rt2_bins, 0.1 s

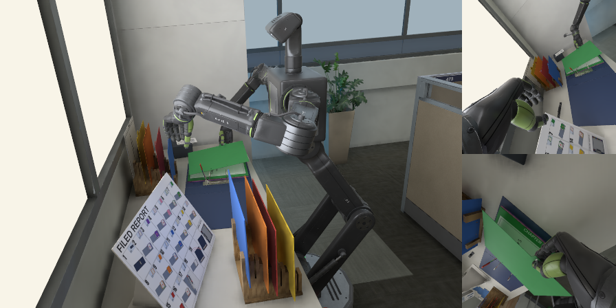R 304 -428 98, 9 98 -16, 15 -17 -97, 0, tips 16 41 124, 21 52 126, 5 49 124, -12 44 120, -27 49 110. L 441 273 392, 9 -23 -97, -34 91 -25, 29, tips 15 -25 124, 21 -69 125, 4 -69 125, -12 -70 122, -27 -72 109. Base. Camera 346 1351 775, -4 -92 -38, -99 8 -7

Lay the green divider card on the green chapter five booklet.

0 127 130 127 129 122 126 255 128 128 128 128 128 128 128 128 128 128 128 128 128 128 128 128 128 128 128 128 128 178 128 128 128 128 128 128 128 128 128 128 128 128 128 128 128 128 128 128
